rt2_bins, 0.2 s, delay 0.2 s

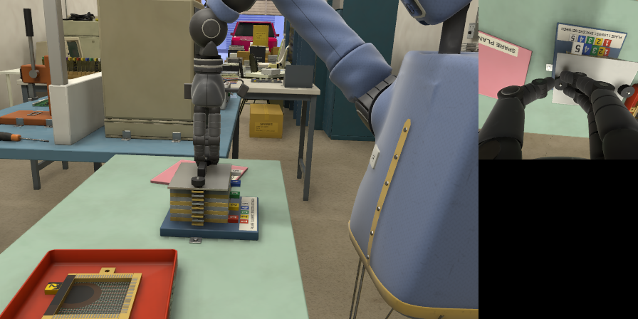R 517 -59 120, 0 0 -100, -2 100 0, 11, tips 0 -17 175, 15 12 176, -15 20 178. Base. Camera 455 829 379, -1 -96 -29, -100 0 3

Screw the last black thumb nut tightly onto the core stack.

0 127 128 128 128 129 104 255 128 129 128 128 128 128 128 126 128 128 128 128
